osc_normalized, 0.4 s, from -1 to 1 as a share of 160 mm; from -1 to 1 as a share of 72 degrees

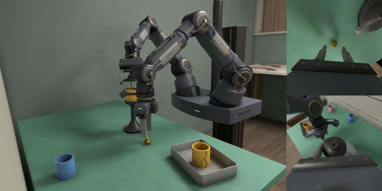R 556 36 229, 43 62 -65, 82 -57 0, 72. L 577 190 58, 0 0 -100, -78 -62 0, 50. Base. Camera 940 815 375, -48 -84 -24, -86 51 -5

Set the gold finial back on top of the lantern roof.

[-0.001, -0.004, -0.006, 0.000, 0.000, 0.000, -0.20, 0.002, -0.002, -0.017, 0.000, 0.000, 0.000, 0.26, 0.000, 0.000, 0.000]
